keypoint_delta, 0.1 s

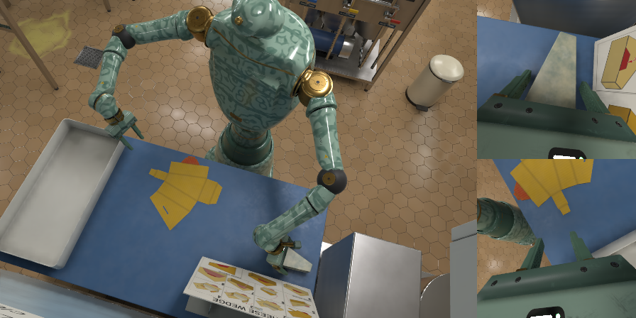R -333 1178 637, 42 86 -28, -57 1 -82, 52. L 278 1270 203, 53 82 -21, -36 0 -93, 95. Base. Camera 1292, 6 90 44, 100 -7 0

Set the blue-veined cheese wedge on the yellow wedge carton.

R500500500 L512501496501500499501501500 B500500500
